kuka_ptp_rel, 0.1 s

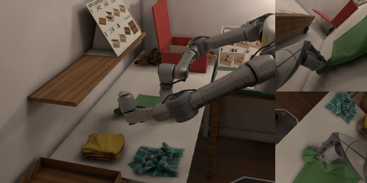R joints 64 24 -75 101 67 -83 -4, 536 12 53, 1 -53 -85, -3 85 -52, 0, tips 17 41 134, 26 54 136, 6 54 135, -11 51 131. L joints 58 32 -79 53 -12 27 66, 780 37 58, 32 -38 -87, -26 85 -46, 0, tips 17 -43 135, 26 -55 136, 9 -56 136, -11 -51 131. Torso joints 739. Base. Camera 240 1415 888, 29 -85 -45, -95 -30 -4

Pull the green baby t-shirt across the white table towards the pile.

R: PTP_REL {A1 0.44, A2 -2.18, A3 -0.81, A4 -2.44, A5 -0.16, A6 -0.12, A7 -0.50}
L: PTP_REL {A1 -0.72, A2 0.03, A3 0.33, A4 -1.61, A5 0.61, A6 1.75, A7 -0.78}
